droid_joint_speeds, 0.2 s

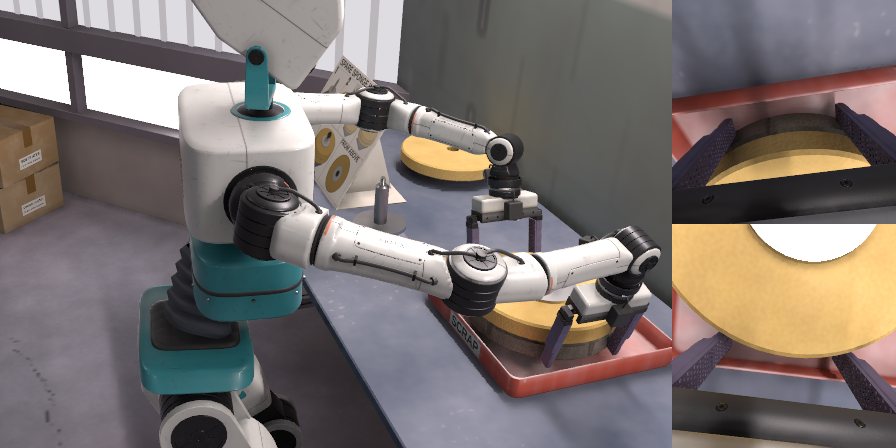R joints 80 27 -76 44 -88 88 98, 617 -238 47, -3 26 -96, 99 12 0, 128. L joints 84 16 -89 62 95 -74 -39, 584 40 48, 3 -26 -96, 99 13 0, 128. Torso joints 325. Base. Camera -91 -1299 913, 20 86 -47, 98 -20 4

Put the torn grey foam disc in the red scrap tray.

[-0.09, -0.04, -0.01, -0.09, -0.02, -0.10, -0.08, 0.00, -0.11, -0.03, -0.02, -0.06, -0.06, 0.09, -0.04, 0.00, 0.000, 0.000, 0.000, 0.00]
